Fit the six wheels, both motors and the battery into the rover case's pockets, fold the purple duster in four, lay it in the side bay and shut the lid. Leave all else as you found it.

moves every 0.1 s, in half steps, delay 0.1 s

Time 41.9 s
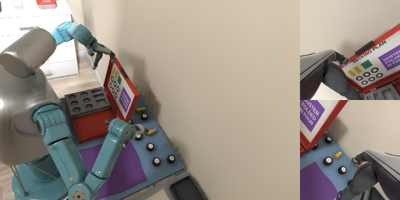C546 R512704379500600500578500563096t515488623i521606624m504606625e466702315 L462665470500600500422500437096t515512623i521394624m504394625e405646509

hold
R500496500 L500496500
R498488499e500490500 L498488499e497490498
R498478499e498480499 L498478499e494480494
R498468499e497468498 L497468498e493472493
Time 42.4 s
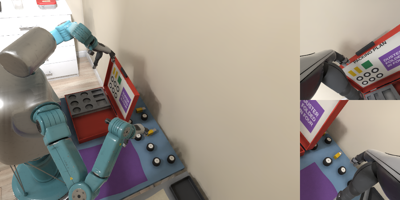C546 R511702379500600500578500563096t515488623i521606624m504606625e467701315 L462664470500600500422500437096t515512623i521394624m504394625e404645509

R498460499501500498500e496458495 L498460499501500498500e492466490
R500452500e499452494 L498452499e492464487
R500448500e502448497 L498448499e494464487
R500450500e501446496 L500450500e493462486
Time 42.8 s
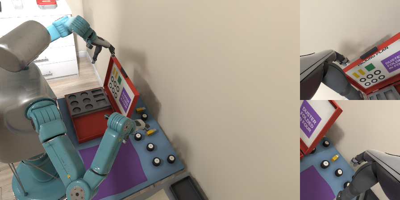C546 R511693378501600500578499563096t515488623i521606624m504606625e466693315 L461654469501600500422501437096t515512623i521394624m504394625e403638507

R500456500e497450493 L500456500e493464488
R500462500e496454495 L500462500e492466490
R500460500e496454495 L500462500e492466490
R500458500e496452495 L500458500e492464490
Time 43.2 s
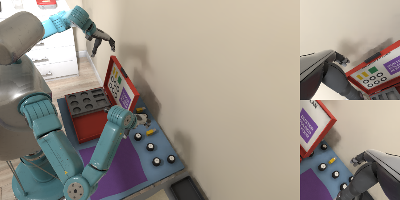C546 R511683378500600500578500563096t515488623i521606624m504606625e466681314 L461645469500600501422501437096t515512623i521394624m504394625e401630504

R500456500e498450496 L500456500e492462490
R500460500e496452495 L500460500e494464491
R500460500e498452496 L502460501e494464491
R500460500e498454496 L502460501e494466491
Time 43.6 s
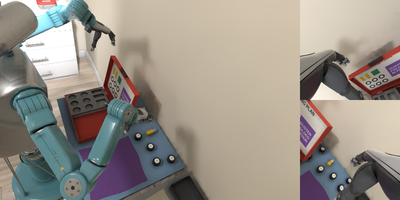C546 R511674378500600500578500563096t515488623i521606624m504606625e465671312 L461635469500600501422501437096t515512623i521394624m504394625e400623502

R500462500e498456496 L500462500e494468491
R500466500e497460498 L500466500e494470494
R500464500e497458498 L500464500e496468492
R502460501e498454496 L500460500e496466492
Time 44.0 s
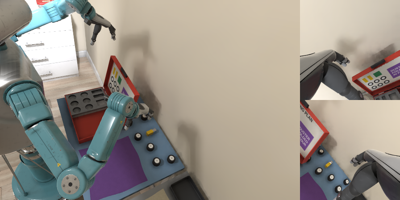C546 R511666378500600500578500563096t515488623i521606624m504606625e465661312 L461627469500600501422501437096t515512623i521394624m504394625e398615500

R500462500500500500500e498456496 L500462500e496468492
R500464500e497458498 L502466501e496470492
R502460501e497454498 L502460501e497466491
R500456500e498450496 L500456500e497464491
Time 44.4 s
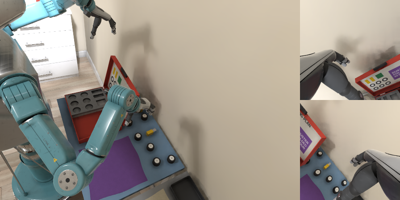C546 R511657378500600500578500563096t515488623i521606624m504606625e464652311 L462619469501600501422501437096t515512623i521394624m504394625e397608498

R500460500e498454496 L500460500e499468490
R500464500e498458499 L502464501e498470492
R502466501e498460499 L502468501499500502500e497470493
R502472501500500500500e496466499 L502474501e498472496
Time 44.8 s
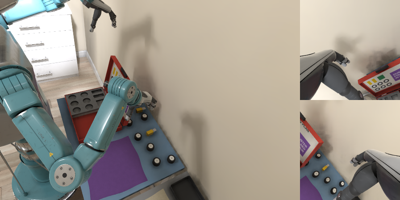C546 R511649378500600500578500563096t515488623i521606624m504606625e464642310 L462610469500600500422501437096t515512623i521394624m504394625e397601496

R500482500e496476499 L502482501e497480498
Re497488501
hold
hold
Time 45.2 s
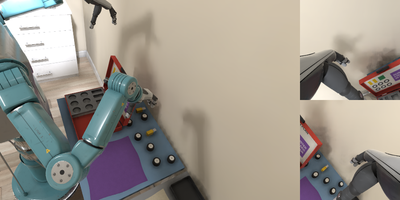C546 R511646379500600500578500563096t515488623i521606624m504606625e463636310 L462608470500600500422500437096t515512623i521394624m504394625e397597496

hold
R500498500500500500500
hold
B499496507
B497490519
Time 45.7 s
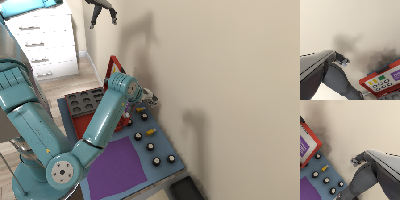C546 R511646379500600500578500563096t515488623i521606624m504606625e463636310 L462608470500600500422500437096t515512623i521394624m504394625e397597496

B494482533
B492475546
B491468557
B491464565
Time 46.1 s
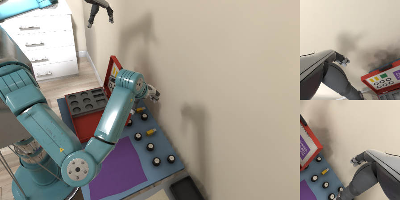C546 R516646386500600500571500570096t515488623i521606624m504606625e474636313 L458607472500600500429500430096t515512623i521394624m504394625e390597491

B490462569
B490461571
B490462570
B490465565
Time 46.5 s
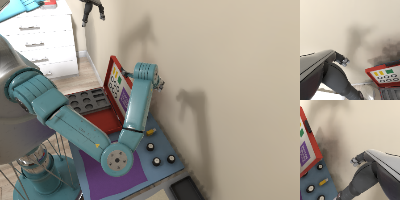C546 R523646402500600500555500584096t515488623i521606624m504606625e498636322 L449607474500600500445500416096t515512623i521394624m504394625e378597479

B491469557
B493474547
B495481536
B497489522
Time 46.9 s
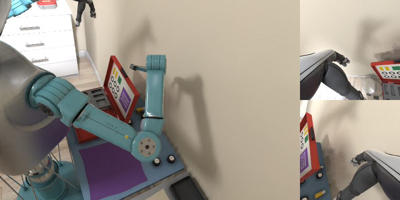C546 R527646417500600500539500592096t515488623i521606624m504606625e516636334 L441607474500600500461500408096t515512623i521394624m504394625e370597467

hold
hold
hold
hold
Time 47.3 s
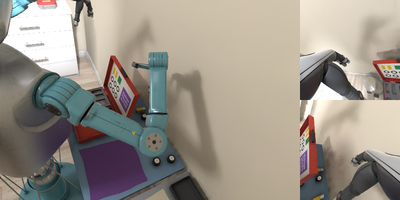C546 R527646421500600500535500594096t515488623i521606624m504606625e520636337 L439607474500600500465500406096t515512623i521394624m504394625e369597464

hold
R509494494499500497500 L502494511502502497500t500497501i500503501m500503500e489488502
R515492488499498494500t500502501i500498501m500497500 L505492525503504492500t500492501i500508501m500509500e474482507
R521504483496494492500t500508501i500492501m500492500 L512504537505508489500t500488501i500511501m500512500e469488510
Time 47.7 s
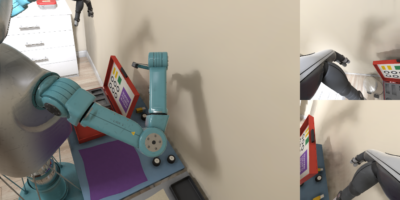C546 R528646420501600500535500594096t515488623i521606624m504606625e520636337 L439607475501600501464501407096t515512623i521395624m504394625e368596464

R523524480496488492500t500511501i500489501m500488500 L520522542507514486500t500488500i500512500m500512500e458498515
R522552481497480493500t500512500i500487500m500488500 L528552541509520487500t500489500i500511500m500512500e462516518
R520574485496474495500t500512500i500489500m500488500 L534572535512524489500t500488500i500511500m500512500
R513594487497470498500t500512500i500489500m500488500 L543588526514526490500t500493500i500511500m500511500
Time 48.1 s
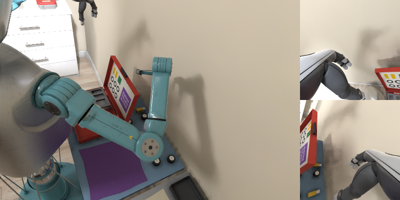C546 R533650416506600498527500596080t515499624i521594626m504595625e517642335 L443612484510599505456509411073t515497624i521410625m504409625e360595467

R507600493498468499500t500514500i500488500m500488500 L546594521514528490500t500495500i500504500m500505500
R502606494499468502500t500513500i500489500m500488500 L548600515513528494500t500496500i500504500m500504500
R501606496499466502500t500511500i500488500m500488500 L548598515513530494500t500496500
R501608498499466504500t500509500i500495500m500495500 L552598516512532493500t500498500m500501500e507556497
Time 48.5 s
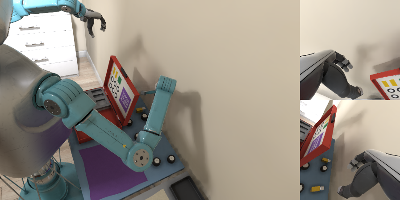C546 R535672414507600498504501600049t515515624i521579626m504580625e510653331 L453632489517598513440520423056t515489624i521419626m504419625e359609469

R500606500499466504500t500502500i500495500m500495500 L555596518511532495500t500491499i500507499m500504499
R500606500501464503500t500502500m500497500 L555594518509534497500t500499500i500501500m500501500
R500606500501464503500i500496500m500498500 L554594520508534496500i500499500
R501606503499464504500t501509498i500493498m500497499 L547586517506528494500m500498500
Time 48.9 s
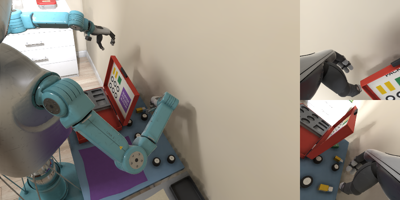C546 R535695414504600499478501597035t515521624i521571626m504572625e506658331 L465652493523596515424527442045t515483624i521424625m504422625e362621468

R502604504499466504500t500501500i500499500m500499500 L534578513505520496500i500498500m500499500
R503600502501468503500i500502500 L519574508503512499500
R503592502499472502500 L506570502
R503576502500480500500t500499500 L500556500
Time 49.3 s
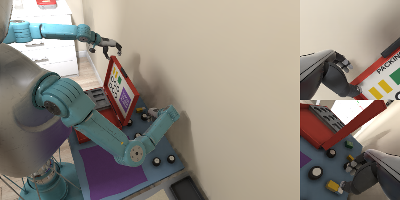C546 R535717415500600500454500589030t515524624i521569625m504570625e505663340 L472669496527595514416530455050t515486624i521421625m504421625e367630464

R502556501500490500500 L500540500e502516494
R501530498500496500500 L500522500e499506497
Le498502499
R500500500
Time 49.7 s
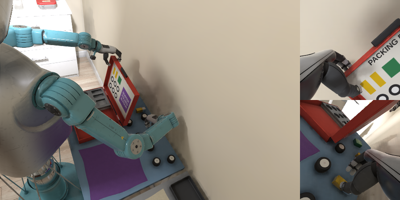C546 R535730415499600500445500584032t515523624i521570625m504570625e504665348 L472679496527595515416531456050t515486624i521421625m504421625e368634463

hold
R500502500
R500514500
R498526499500498500500
R498532499
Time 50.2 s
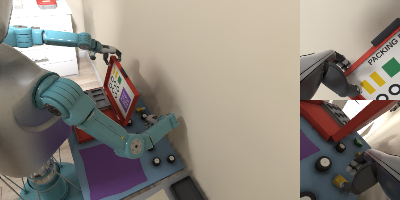C546 R535731415500600500445500584032t515523624i521570625m504570625e504665348 L472679496527595514416530456050t515486624i521421625m504421625e368634463

R500530500t500502500i500498500m500497500
R501524498t500504500i500496500m500495500
R500516500t500504500i500496500m500495500
R500510500t500504500i500496500m500496500
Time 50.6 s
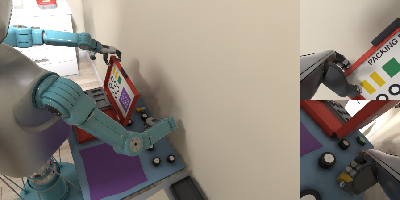C546 R535737415500600500445500583028t515525624i521569625m504568625e503667351 L472679496527595514416530456050t515486624i521421625m504421625e368634463

Rt500503500i500496500
R500500500t500505499i500497499m500498499
Rt501514496i500491497m500495498
Rt502524492i499485495m500491497
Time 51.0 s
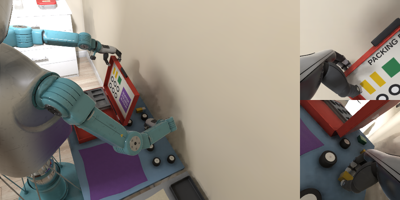C546 R535739415500600500445500583020t516529624i521564625m504564625e503667352 L472679496527595514416530456050t515486624i521421625m504421625e368634463

R500496500t502525490i499484494m500491496
R497478498t502524491m500490497
R488458492t502523492i500485495
R469440482501498503500t502521493m501491497
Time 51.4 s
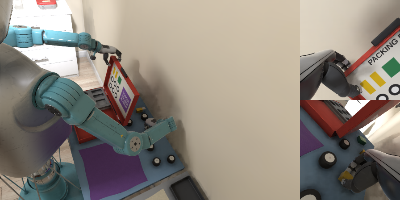C546 R535737414500600500445500583016t516532623i521563624m504563625e503667351 L472679496527595514416530456050t515486624i521421625m504421625e368634463

R448432470501496506500t501520493i500487496m501492497
R427436461501496506500t501517494i499490497m501493497
R416444456501498506500t501515495i499491497m500494497
R406458456t501513496i499492498m500495498
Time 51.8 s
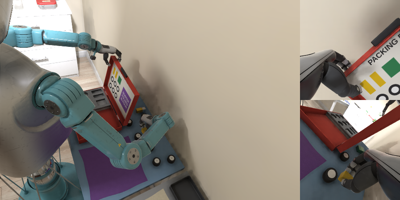C546 R524723409498600500443499582016t516531624i521563625m504562625e501665335 L472679496527595514416530456050t515486624i521421625m504421625e368634463

R399470461502500504500t501512497
R391482472503502502500i500492498e443508438
R389490490503504499500e441514455
R392496514i500493498e453520480
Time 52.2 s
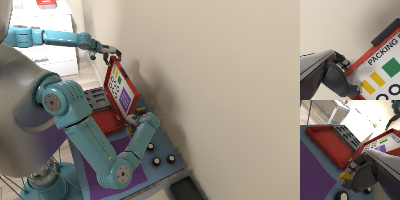C546 R503716400496600502443497582017t516530624i521563625m504563625e492664318 L472679496527595514416530456050t515486624i521421625m504421625e368634463

R396500536500504500500t500512497e463528504
R404504556500504500500t500511497i499494498m500496498e470538530
R413506572501504498500e473546551
R425506582501504498500t500510497e474550571
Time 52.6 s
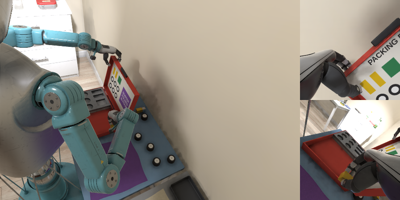C546 R481716407498600502446497584017t516530624i521563625m504563625e483670318 L472679496527595514416530456050t515486624i521421625m504421625e368634462

R434506591500504500500e475550584
R440508597500504500500t501511497e472544595
R443510599t501512496e469538597
R448508600500502500500t501513496i500493498m500495498
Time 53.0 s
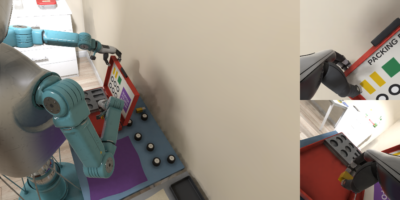C546 R466718426499600502449498586017t515530624i521563625m504563625e477680336 L472679496527595515416530456050t515486624i521421625m504421625e368634462

R452508600500504500500t501514496i500492497m500494498
R454508601500504500500t501514496i500491497
R454508604t501515496e477500598
R456510605501502498500e501486599
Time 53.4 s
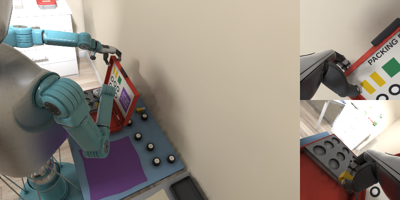C546 R455720448499600501451499587017t515531624i521563625m504563625e470685358 L472679496527595515416530456050t515486624i521421625m504421625e368634463

R459510605501504498500e517472600
R461512601500504500500e520464600
R464512596500504500500e514458598
R474514579t501513496i500492498e503460582
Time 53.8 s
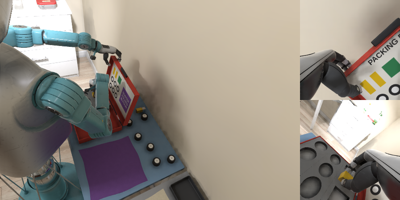C546 R445722470500600500452500588017t515531624i521563625m504563625e472680380 L472679496527595515416530456050t515486624i521421625m504421625e368634462

R481512560e488472557
R492520533502502501500
R497526512t500512496i499493498
R499518502t500512497
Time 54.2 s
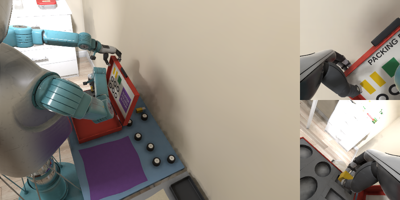C546 R441726483500600500453500588017t516531624i521563625m504563625e470673394 L472679496527595514416530456050t515486624i521421625m504421625e368634462

Rt500511497m501495498
Rt500512497
hold
R500502500501500498500
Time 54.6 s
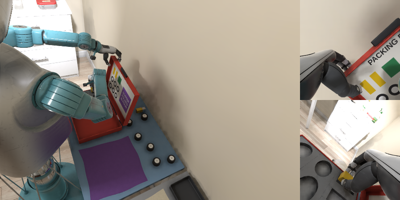C546 R440728484500600500454500589017t515530624i521563625m504563625e469674394 L472679496527595514416530456050t515486624i521421625m504421625e368634462

R500504500504498491500
R500506500507498486500
R500506500508498484500
R500506500507498486500
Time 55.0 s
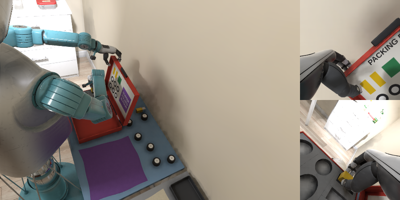C546 R441729484506600503453500588017t515530624i521563625m505563625e469674393 L472679496527595514416530456050t515486624i521421625m504421625e368634463

R500508500506498492500t501511497
R498512499502500497500
R497510498500500500500
R493504496498500503500
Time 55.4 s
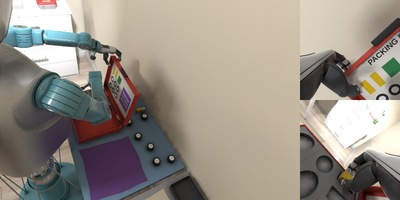C546 R441731484513599507452500588017t516530624i521563625m505563625e468675392 L472679496527595514416530456050t515486624i521421625m504421625e368634463

R497502498495500511500
R503504502491500518500
R505510503492500516500
R505512503495500511500t501509498i500495499m500497499
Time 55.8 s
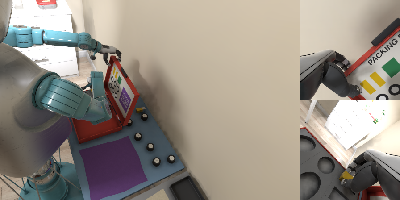C546 R440732484505600503452500588017t515530624i521563625m505562625e468674393 L472679496527595515416530456050t515486624i521421625m504421625e368634462

Rt500503500i500498500m500499500
Rt500499500i500501500m500501500
Rt500499500i500501500
Rt500498500i500502500m500502500
